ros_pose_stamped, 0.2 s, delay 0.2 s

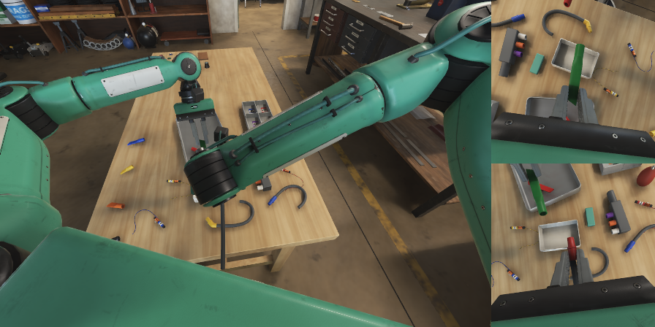R 388 151 891, 49 19 -85, 36 -93 0, 12. L 529 265 889, -39 -22 -90, -50 86 0, 16. Base. Head 14 50. Camera 129 21 1313, 62 16 -77, 24 -97 0
right_pose: {position: {x: 0.3883, y: 0.1514, z: 0.8909}, orientation: {x: -0.946, y: -0.176, z: -0.269, w: 0.049}}
right_gripper: {position: 0.0124}
left_pose: {position: {x: 0.5286, y: 0.2647, z: 0.8887}, orientation: {x: 0.254, y: -0.940, z: 0.057, w: 0.221}}
left_gripper: {position: 0.0160}
base: {forward: 0.0000, left: 0.0000, turn_left: 0.000}
head: {pan: 0.247, tilt: 0.875}

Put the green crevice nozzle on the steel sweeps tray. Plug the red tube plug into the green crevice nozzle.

right_pose: {position: {x: 0.4113, y: 0.1962, z: 0.8904}, orientation: {x: -0.929, y: -0.244, z: -0.268, w: 0.070}}
right_gripper: {position: 0.0000}
left_pose: {position: {x: 0.5281, y: 0.2646, z: 0.8887}, orientation: {x: 0.255, y: -0.939, z: 0.059, w: 0.221}}
left_gripper: {position: 0.0004}
base: {forward: 0.0001, left: 0.0000, turn_left: 0.000}
